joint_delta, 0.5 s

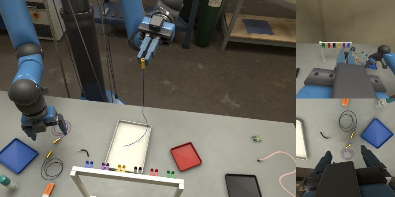R joints -9 25 90 0 -115 9, 565 -140 131, 0 0 -100, 0 -100 0, 94. L joints 17 20 131 50 -87 -23, 588 194 441, 79 -56 -26, -58 -81 0, 10. Torso joints 756. Base. Camera 1026 79 815, -61 19 -77, 24 97 5

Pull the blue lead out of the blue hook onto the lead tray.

R499501497499501501500 L406347522433629442490 B500500500
